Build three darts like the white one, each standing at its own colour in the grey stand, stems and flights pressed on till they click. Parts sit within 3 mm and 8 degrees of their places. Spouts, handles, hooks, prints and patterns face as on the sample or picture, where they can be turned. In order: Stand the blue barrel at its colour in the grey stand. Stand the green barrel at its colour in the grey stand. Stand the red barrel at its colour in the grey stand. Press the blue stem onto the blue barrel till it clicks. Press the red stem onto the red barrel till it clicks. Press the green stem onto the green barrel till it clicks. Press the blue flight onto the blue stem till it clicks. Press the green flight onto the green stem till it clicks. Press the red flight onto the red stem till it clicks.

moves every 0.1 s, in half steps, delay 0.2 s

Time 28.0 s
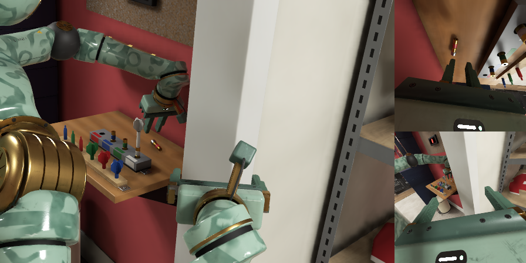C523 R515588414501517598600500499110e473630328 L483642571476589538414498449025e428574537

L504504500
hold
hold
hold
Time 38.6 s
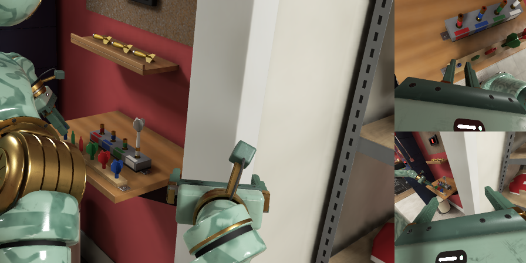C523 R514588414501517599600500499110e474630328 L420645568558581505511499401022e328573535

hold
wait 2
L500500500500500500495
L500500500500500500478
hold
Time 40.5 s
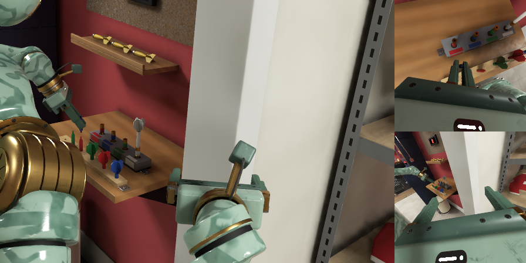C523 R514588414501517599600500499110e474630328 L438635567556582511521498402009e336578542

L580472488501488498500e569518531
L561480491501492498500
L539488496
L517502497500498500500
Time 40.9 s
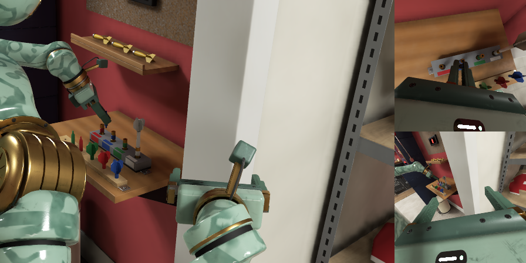C523 R514588414501517599600500499110e473630328 L452630565556581516528499404009e350582548

L505510498
L501510498
L498504499
hold
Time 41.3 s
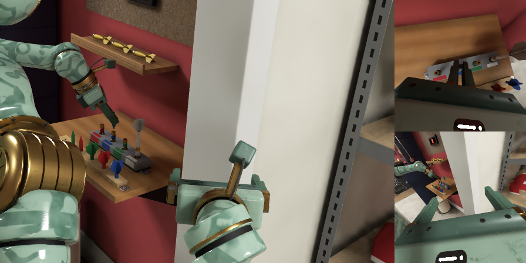C523 R514588414501517599600500499110e473630328 L455632565556581516529499404009e352583549

L498500499
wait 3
L500500500
L500504500
L498508499
L498508499
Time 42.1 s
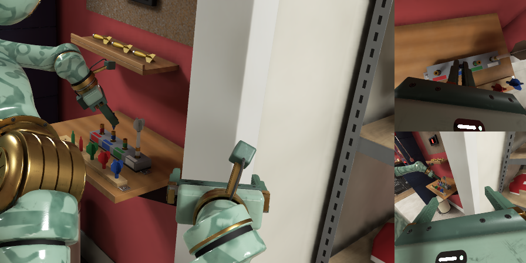C523 R514588414501517599600500499110e473630328 L455633565556582516529499404009e352584549

L498508499
L500508500
L500508500
L500508500
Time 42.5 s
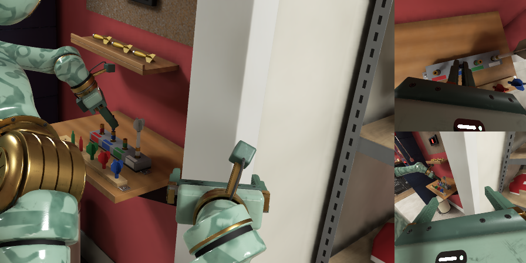C523 R514588414501517599600500499110e473630328 L455634565556582516529499404009e352584549

L498508499
L498510499
hold
L500510500
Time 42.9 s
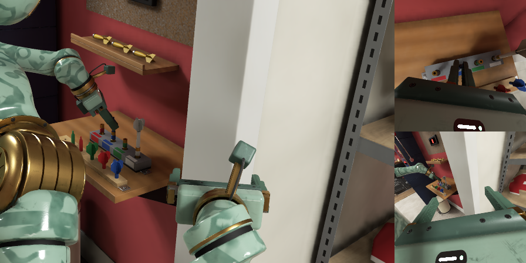C523 R514588414501517599600500499110e473630328 L455635565556581516529499404009e352584549

hold
hold
L500504500
L500500500499500502514
hold
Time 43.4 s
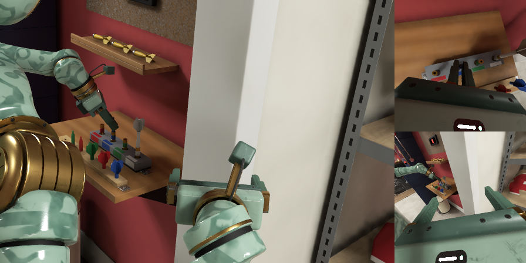C523 R514588414501517599600500499110e473630328 L455635565556581516529499404009e352584549

hold
L498498499
hold
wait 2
L494484499
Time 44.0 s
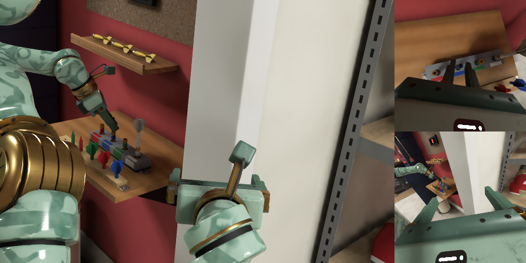C523 R514588414501517599600500499110e473630328 L455636565556582516529499404023e352584549

L486468496500498500500
L472466489500496500500
L455476482499494502500
L435490473499490502500
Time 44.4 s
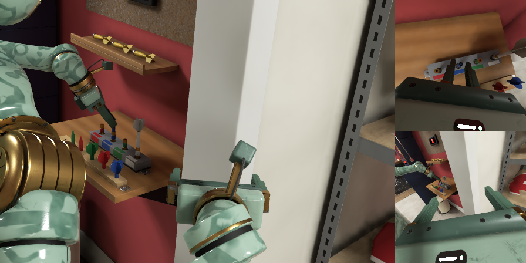C523 R514588414501517599600500499110e473630328 L452631564555582517530499405023e349582548

L423500461498486504500
L429514454497486503500
L444526455497486503500
L463538466498488504500
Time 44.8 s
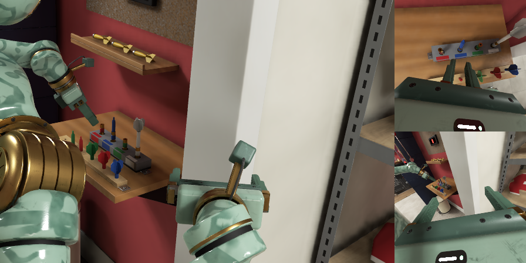C523 R514588414501517599600500499110e473630328 L436631555552583521540499408023e337577542

L481544478499492502500
L497550492499496502500
L505550498499496502500
L508540501
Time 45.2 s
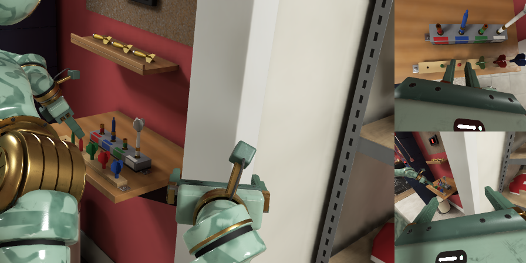C523 R514588414501517599600500499110e473630328 L433641552549584524545499411023e335578541

L505528502
L504514502
hold
hold
